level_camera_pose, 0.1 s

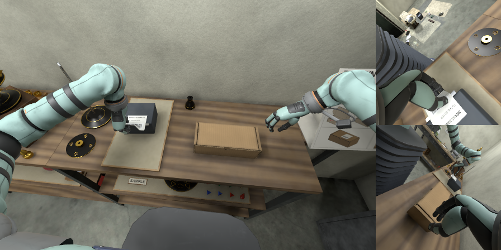R 292 444 308, 0 100 0, -99 0 11, 14, tips 12 26 104, 18 52 105, 4 53 105. L -228 474 351, 0 88 48, 1 -48 88, 5, tips 13 -28 104, 18 -46 106, 3 -46 105. Base. Head 6 50. Camera 576, -1 81 59, 100 1 0
R573611327500600500401500511014t500500500i500500500m500500500 L443618338500588548501452588005t500500500i500500500m500500500 B500500500 E500500

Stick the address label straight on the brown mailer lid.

L443618338500588548501452588000t500496500i500505500m500505500
